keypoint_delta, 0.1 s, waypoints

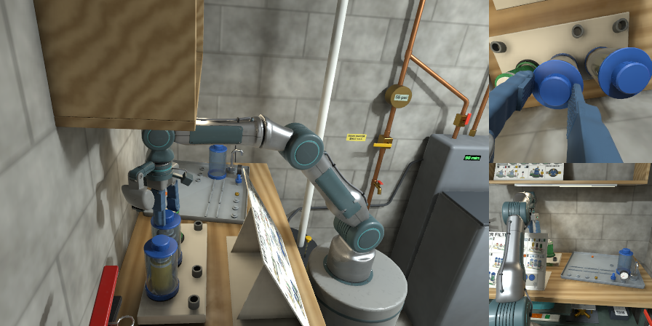R -186 526 738, -1 100 0, -35 0 -94, 53. Base. Camera 720, 3 42 91, 100 -7 0

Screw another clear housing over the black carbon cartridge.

R505499495484500506515501498 B501501499
